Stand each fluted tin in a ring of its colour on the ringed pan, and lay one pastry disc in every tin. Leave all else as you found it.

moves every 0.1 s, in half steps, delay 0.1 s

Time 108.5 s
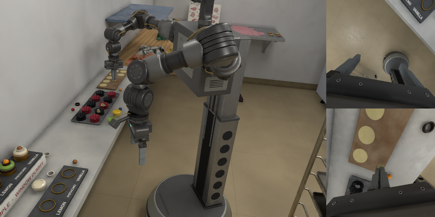C528 R427682683499600500588500548002e466589723 L486651451500600500468500595110e540550445

R496500378e425494420
R497500381e427492412
R496500383e431496407
R498502384e438498408
R497508390
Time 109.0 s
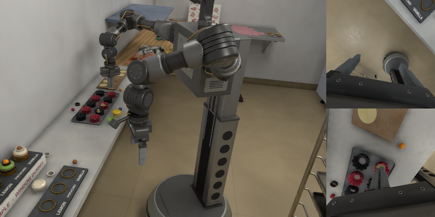C528 R427682653499600500588500548002e447588703 L486650451500600500468500595110e540550445

R499510411
R498508435
R499506466
hold
hold
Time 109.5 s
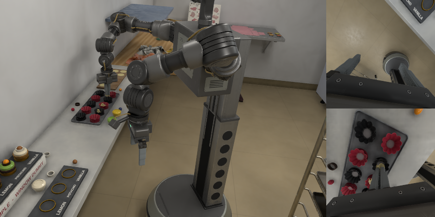C528 R426684632499600500588500548002e438589686 L486651451500600500468500595110e540550445

hold
R502500501501500498500
R500500500
hold
hold
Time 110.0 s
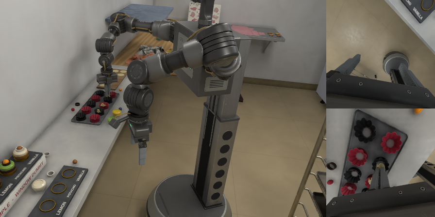C528 R426684632500600500588500548002e438589686 L486651451500600500468500595110e540550445

R499522502500500500490
R499540502
R500544500
R498530499499500502510
R500516500499500502507
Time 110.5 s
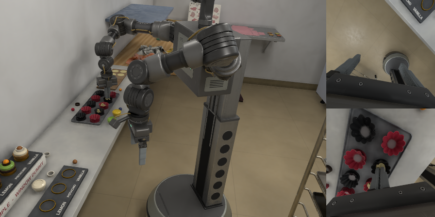C528 R426690632500600500588499548002e437593685 L486651451500600500468500595110e540550445

R502506501
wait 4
R500500500
hold
hold
R500474504
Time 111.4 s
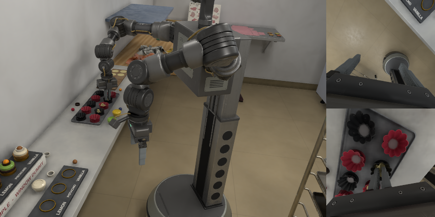C528 R426692632500600500588500548008e437595685 L486651451500600500468500595110e540550445

R498452517
R497448552e522462551 Le500502500
R495464589500500500510e539470576
R495480613
R493492616
